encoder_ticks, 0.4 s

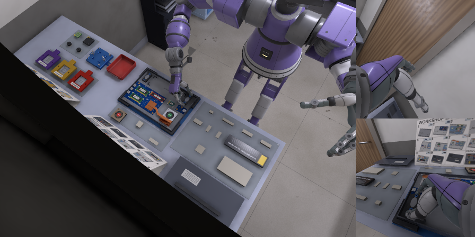R joints -15 59 0 119 75 -29 20, 332 -225 35, -3 62 -79, 100 3 -2, 35, tips 19 12 124, 14 78 125, 6 45 63, -10 43 56. L joints 84 49 -12 128 42 -101 120, 486 247 576, 79 -56 -24, -56 -82 5, 96, tips 15 12 123, 21 -106 124, 4 -106 125, -13 -107 122. Torso joints 501. Base. Camera 848 133 1089, -35 -28 -90, -58 81 -3
1874,2722,2045,3406,2896,1716,2280,35,19,12,124,14,78,125,6,45,63,-10,43,56,3009,2602,1906,3510,2527,896,3410,96,15,12,123,21,-106,124,4,-106,125,-13,-107,122,501,0,0,2048

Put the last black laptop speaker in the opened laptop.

1878,2710,2038,3400,2881,1712,2300,19,19,23,123,16,68,125,6,45,63,-10,42,56,3008,2601,1906,3510,2527,896,3410,96,15,12,123,21,-106,124,4,-106,125,-13,-107,122,501,0,0,2048
